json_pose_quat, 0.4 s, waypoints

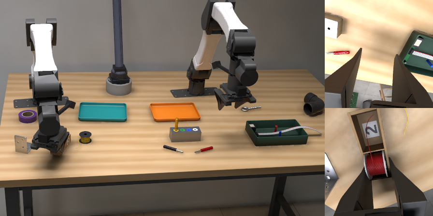R 421 -281 22, -7 5 -100, 47 88 1, 32. L 397 287 115, -2 3 -100, -2 100 3, 56. Camera 1869 -406 933, -84 27 -46, 27 96 7
{"right": {"position": [0.421, -0.281, 0.022], "rotation": [0.037, -0.241, -0.970, -0.014], "gripper": 0.032}, "left": {"position": [0.397, 0.287, 0.115], "rotation": [0.010, 0.010, -1.000, -0.015], "gripper": 0.056}}

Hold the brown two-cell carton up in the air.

{"right": {"position": [0.404, -0.291, 0.069], "rotation": [0.019, -0.183, -0.981, -0.053], "gripper": 0.031}, "left": {"position": [0.389, 0.207, 0.125], "rotation": [-0.038, -0.082, -0.996, 0.009]}}
